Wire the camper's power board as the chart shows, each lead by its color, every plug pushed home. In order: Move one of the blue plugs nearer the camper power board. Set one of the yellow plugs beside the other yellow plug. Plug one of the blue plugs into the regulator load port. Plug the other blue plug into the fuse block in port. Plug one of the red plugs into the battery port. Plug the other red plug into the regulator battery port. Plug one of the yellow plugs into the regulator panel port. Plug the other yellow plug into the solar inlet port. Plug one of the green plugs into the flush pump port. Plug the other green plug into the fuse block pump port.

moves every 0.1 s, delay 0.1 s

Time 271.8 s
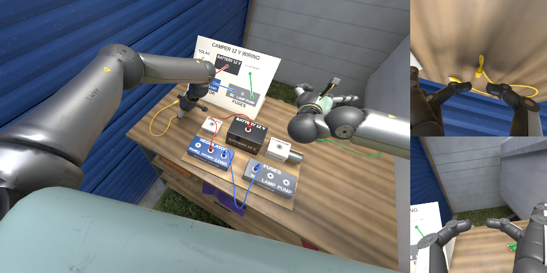C556 R595598361554518582583504444023t500479629i523601631m500520630r477602629e633560267 L469660395459586529466515407023t500522629i523398629m500481631r477399631e450559334 E513556

L497502502498504497500
L496506505497507495500
L496510504497506495500
L498513502
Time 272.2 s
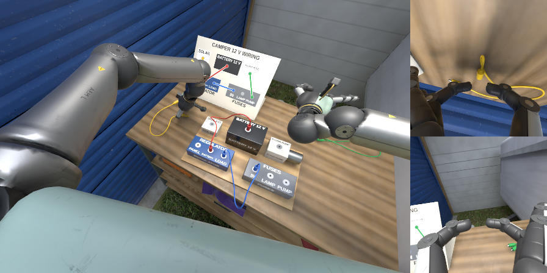C556 R595598361554518582583504444023t500479629i523601631m500520630r477602629e634560267 L468663397465589529461514409023t500522629i523398629m500481631r477399631e446560335 E513556

L499513500
L500511499
L500508499
L499505498
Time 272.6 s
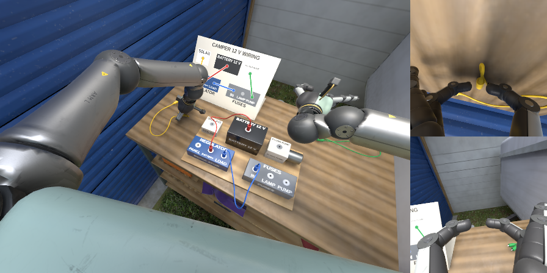C556 R595598361554518582583504444023t500479629i523601631m500520630r477602629e633560267 L468668397466590529460514409023t500522629i523398629m500481631r477399631e447563334 E513556

hold
L499499499
hold
hold
hold
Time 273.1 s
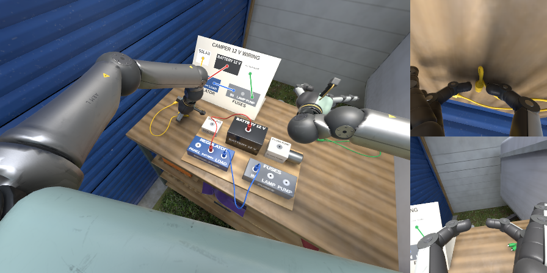C556 R595598361554518582583504444023t500479629i523601631m500520630r477602629e634560267 L468668397466590529460514409023t500522629i523398629m500481631r477399631e448564334 E513556

Lt500498500m500502500r500498498
Lt500495500m500505500
Lt500495500
Lm500505500
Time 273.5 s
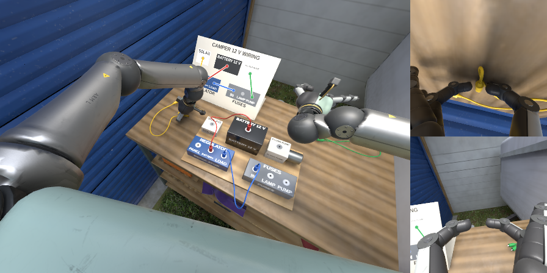C556 R595598361554518582583504444023t500479629i523601631m500520630r477602629e634560267 L468668397466590529460514409020t500520629i523398629m500482631r477400631e447564334 E513556

Lt500496500m500505500
Lm500505500
Lt500497500m500505500
Lt500499498i500500501m500505497r500498498
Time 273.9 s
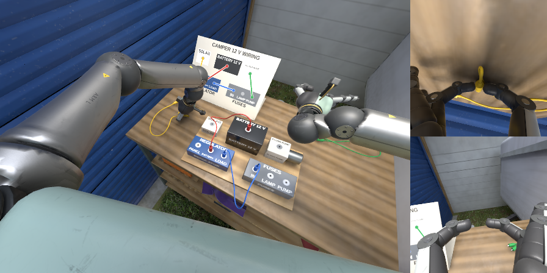C556 R595598361554518582583504444023t500479629i523601631m500520630r477602629e634560267 L468668397466590529460514409010t500516629i523398629m500488631r477400632e447564334 E513556

Lt500493495i500502502m500513491r500501500
Lt500488491i500505504m500520485r500503503
Lt500487491i500506505m500521485r500505504
Lt500485491i500506505m500522485r500505504
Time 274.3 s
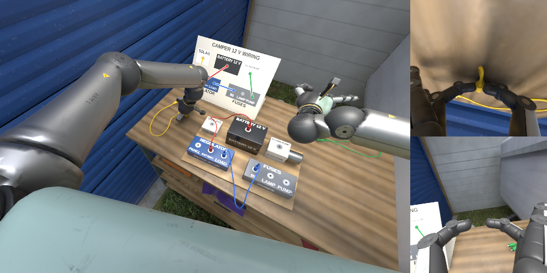C556 R595598361554518582583504444023t500479629i523601631m500520630r477602629e634560267 L468668397466590529460514409009t500516629i523401632m500489630r477404635e447564334 E513556

Lt500487492i500506505m500521486r500506504
Lt500490495i500506505m500516491r500506504
Lt500493496i500507505m500511494
Li500493494r500493495
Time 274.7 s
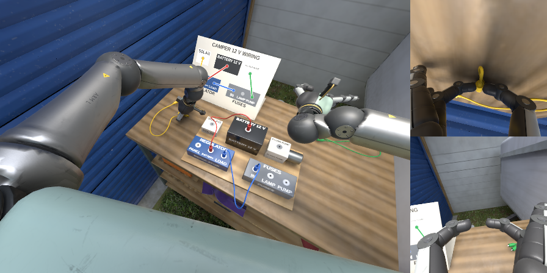C556 R595598361554518582583504444023t500479629i523601631m500520630r477602629e634560267 L468668397466590529460514409008t500515629i523407637m500489631r477410639e447564334 E513556

Lr500490493
Li500490492
Li500493494r500495495
Lr500495496
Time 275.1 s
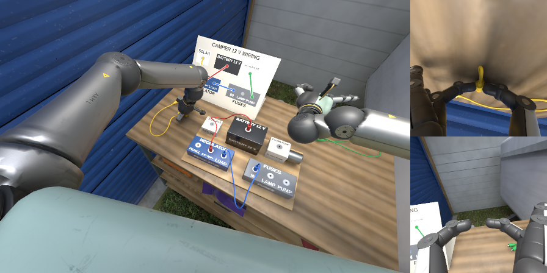C556 R595598361554518582583504444023t500479629i523601631m500520630r477602629e634560267 L468668397466590529460514409009t500515629i523401632m500489631r477403634e447564334 E513556

hold
hold
hold
hold
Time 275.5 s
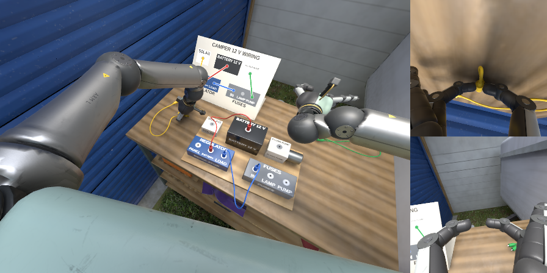C556 R595598361554518582583504444023t500479629i523601631m500520630r477602629e634560267 L468668397466590529460514409009t500515629i523397628m500489631r477400631e447564334 E513556

hold
Lt500497499i500502502m500504498
Lt500494498i500505504m500508496r500501501
Lt500492496i500506505m500512493r500505504
Li500506505r500508506
Li500506505r500508506
Li500506505r500507505
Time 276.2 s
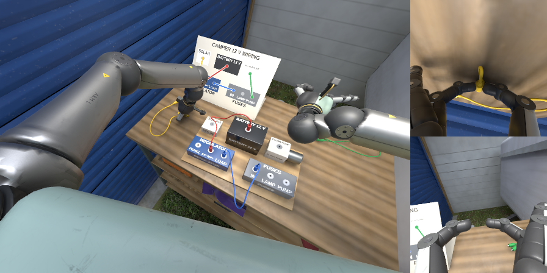C556 R595598361554518582583504444023t500479629i523601631m500520630r477602629e634560267 L468668397466590529460514409008t500515629i523403633m500489631r477405635e447564334 E513556

Li500507505r500507504
Li500507504r500507504
Li500507504r500507504
Li500507504r500507504
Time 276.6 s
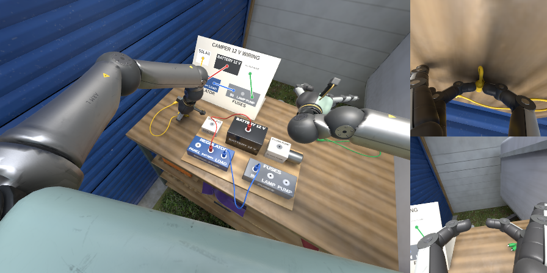C556 R595598361554518582583504444023t500479629i523601631m500520630r477602629e634560267 L468668397466590529460514409008t500515629i523411639m500489631r477413641e447564334 E513556

Lt500494497m500509495r500505502
L499500499t500498499i500499500m500503498r500499499
L499501499t500501500i500496498m500499500r500495497
L499502499
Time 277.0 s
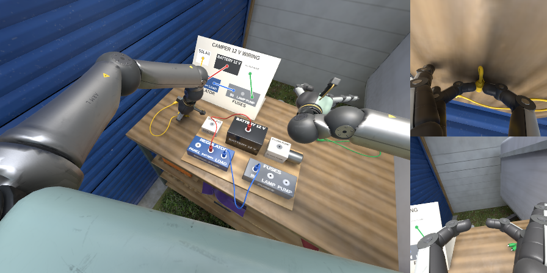C556 R595598361554518582583504444023t500479629i523601631m500520630r477602629e634560267 L468668397466590529460514409009t500515629i523415642m500489631r477419643e447564334 E513556

L499502499t500502500m500499500
L499502499m500499500
L499502499t500503500i500499499m500498500
Li500499499
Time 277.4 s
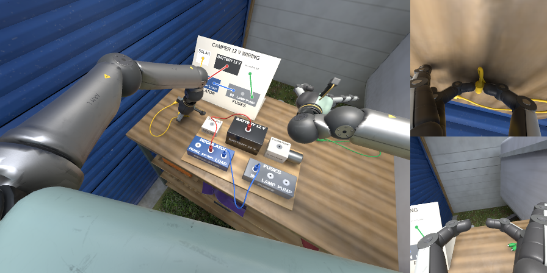C556 R595598361554518582583504444023t500479629i523601631m500520630r477602629e633560268 L468669397466590529460514409012t500517629i523411640m500487631r477413641e448564334 E513556

Lt500503501
hold
L499501498i500501500
Lt500503502
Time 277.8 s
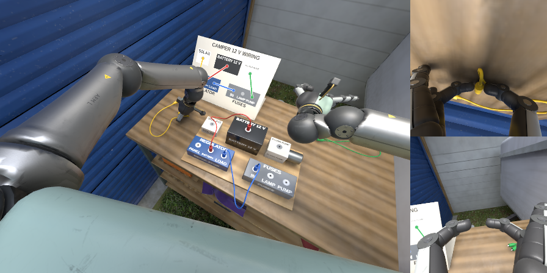C556 R595598361554518582583504444023t500479629i523601631m500520630r477602629e633560268 L468669398466590529460514409014t500518628i523410639m500486631r477413641e448564334 E513556

Lt500498501i500487490m500504499r500484489
L499502498t500496501m500505500
Lm500505500
L499502499t500496499i500497498m500507496r500497497
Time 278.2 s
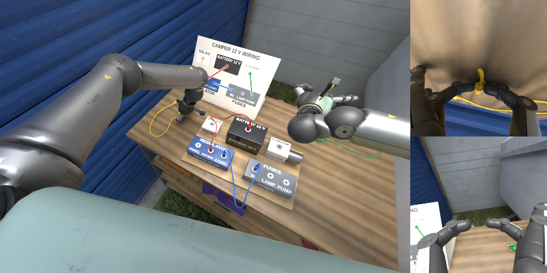C556 R595598361554518582583504444023t500479629i523601631m500520630r477602629e634560268 L468670397466590529460514409012t500516628i523402633m500487631r477403634e448565334 E513556

Lt500491495i500504503m500517489r500503502
Lt500486492i500506505m500524482r500506505
Li500506505m500523484r500506505
L500502499i500506505r500506505
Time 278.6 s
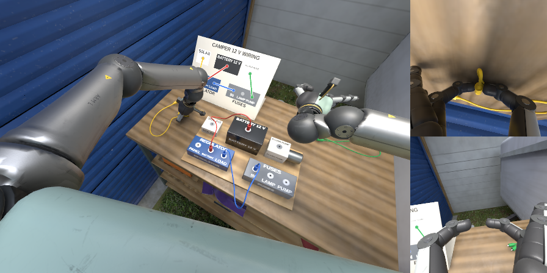C556 R595598361554518582583504444023t500479629i523601631m500520630r477602629e634560268 L468670397466590529460514409008t500515627i523402633m500488630r477402633e448565334 E513556

Li500507505r500507505
Li500507505r500507504
Li500507504r500507504
Li500490492r500489491
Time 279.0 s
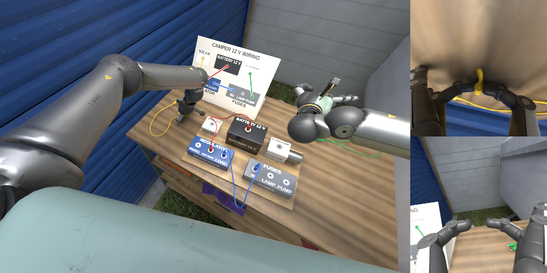C556 R595598361554518582583504444023t500479629i523601631m500520630r477602629e634560268 L468670398466589529460514409008t500514627i523408637m500488630r477411639e448565334 E513556

Li500487490r500487490
Lr500487490
Li500492493r500493494
Li500499499
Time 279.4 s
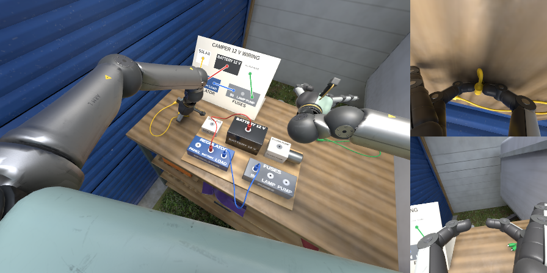C556 R595598361554518582583504444023t500479629i523601631m500520630r477602629e634560268 L468670398466590529460514409008t500514627i523396628m500488630r477399630e448565334 E513556

Li500501500
Li500502502
hold
hold
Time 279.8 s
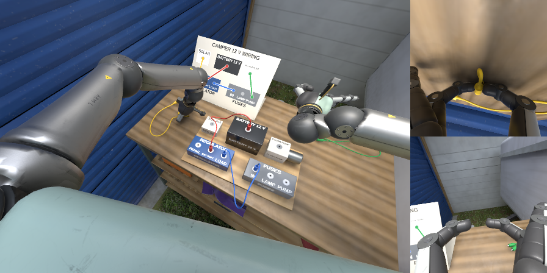C556 R595598361554518582583504444023t500479629i523601631m500520630r477602629e634560268 L468670398466590529460514409008t500514627i523396628m500488630r477397628e448565334 E513556

hold
L500493499
L499483499500501499500
L498469497499501496500
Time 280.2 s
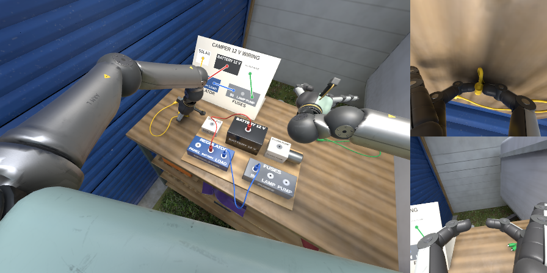C556 R595598361554518582583504444023t500479629i523601631m500520630r477602629e633560267 L468667397467590529460514410008t500514627i523397629m500488630r477397628e446563334 E513556

L496458492497500493500
L494455488495500489500e461468499
L493457485493501485500
L493460483492501483500
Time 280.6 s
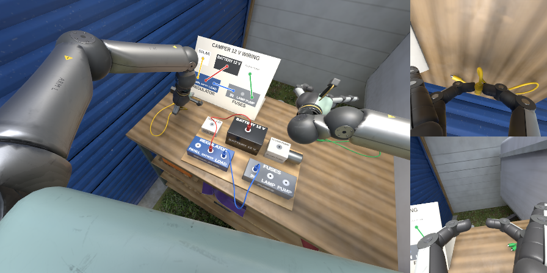C556 R595599361554518582583504444023t500479629i523601631m500520630r477602629e633560268 L467650393482596523461515409008t500514627i523397629m500488630r477397628e428550334 E513556

L493463483492500482500
L495464482492500482500
L497467479492501482500
L500470476492500482500
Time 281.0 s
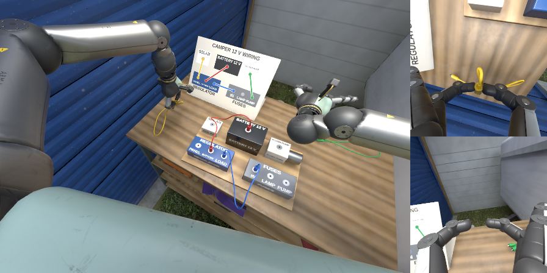C556 R595599361554518582583503444023t500479629i523601631m500520630r477602629e634560268 L466636386505599514464515408008t500514627i523397629m500488630r477397628e412546329 E513556

L504474474491500483500
L508479470491499482500e473502484
L512485466491499482500e473505483
L516490461491499483500
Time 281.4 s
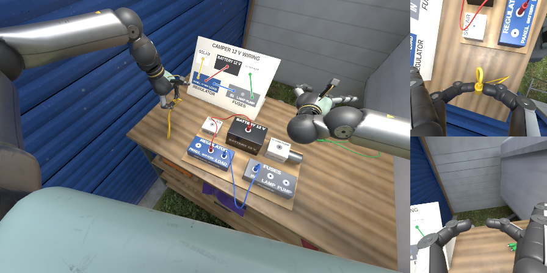C556 R595599361554518582583503444023t500479629i523601631m500520630r477602629e634559268 L469626374530595502468513406008t500514627i523397629m500488630r477397628e397545321 E513556

L521494459491498483500
L524499457491498482500
L525504457490499482500
L525511461490499483500
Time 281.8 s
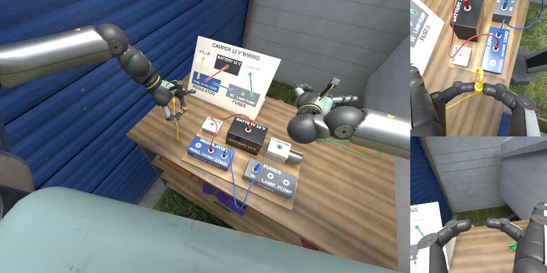C556 R595598361554518582583503444023t500479629i523601631m500520630r477602629e634560268 L480624354557582491473507404008t500514627i523397629m500488630r477397628e384553311 E513556

L525518466491499483500
L523524476492500484500
L519528484493501486500e503520500
L515527490495501489500
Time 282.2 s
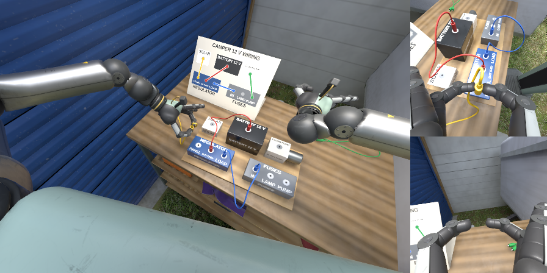C556 R595598361554518582583503444023t500479629i523601631m500520630r477602629e634560268 L490632344572567482474502403008t500514627i523397629m500488630r477397628e382560308 E513556

L511522494497500491500
L508517495498500493500
L506512496498500495500
L504507497
